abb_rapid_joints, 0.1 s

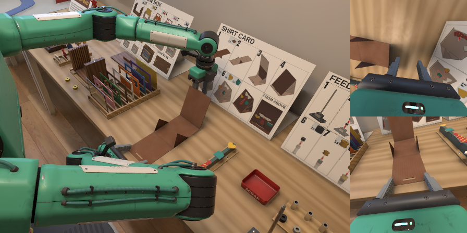R joints 68 11 -129 124 -10 -100 -62, 410 17 16, 85 23 -47, 27 -96 0, 85. L joints 79 19 -86 57 85 -88 -36, 729 144 87, -10 -2 -99, 96 27 -10, 48. Torso joints 608. Base. Camera 266 -572 751, 33 65 -68, 90 -44 1
T_ROB_R: MoveAbsJ [68.4,11.1,-128.9,123.7,-9.6,-99.6,-61.9], vmax, fine, tool0;
T_ROB_R: g_MoveTo 84.7;
T_ROB_L: MoveAbsJ [78.7,19.0,-86.1,57.4,85.5,-88.1,-35.9], vmax, fine, tool0;
T_ROB_L: g_MoveTo 47.7;
Set_torso [607.5];
Set_base [0.0,0.0,0.0];

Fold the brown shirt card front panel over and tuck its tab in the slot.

T_ROB_R: MoveAbsJ [68.1,11.4,-128.9,123.0,-8.1,-97.8,-61.8], vmax, fine, tool0;
T_ROB_L: MoveAbsJ [78.3,20.6,-87.6,61.7,83.5,-85.2,-32.8], vmax, fine, tool0;
T_ROB_L: g_MoveTo 82.7;
Set_torso [606.2];
